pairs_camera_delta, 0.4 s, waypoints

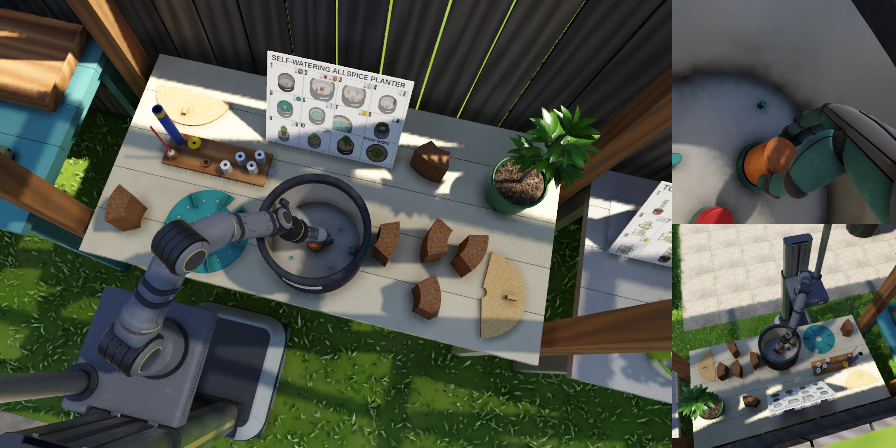R -59 46 1380, -8 28 96, 99 9 5, 38, tips 13 13 104, 18 64 105, 4 65 105. Base. Camera 1395, 0 -28 -96

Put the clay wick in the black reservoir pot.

position x=+0 y=+3 z=+11 rotation rx=+0.0 ry=-0.1 rz=+0.0 grip=-14 thumb thumb_x=+1 thumb_y=+17 thumb_z=-3 index index_x=-1 index_y=-11 index_z=-2 middle middle_x=+0 middle_y=-6 middle_z=-1 | base forward=+0 left=+0 turn_left=+0.0
